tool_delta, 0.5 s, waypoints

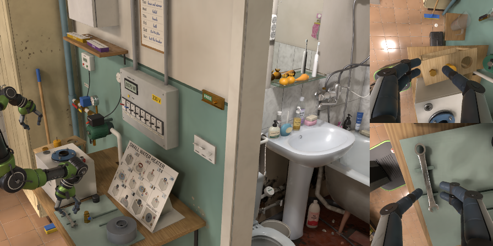R -533 1152 1595, 3 100 6, 87 -6 50, 33, tips 0 -26 146, 12 24 146, -12 24 147. L -830 919 2067, 7 97 23, 86 -17 47, 42, tips 0 30 146, 12 -28 146, -12 -29 147. Base. Camera 1207, 0 40 92, 100 -1 0

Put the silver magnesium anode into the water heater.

R460557447498499585499t500501500i500500500m500500500 L425524564521485469501t500500499i500500500m500500500 B500500500
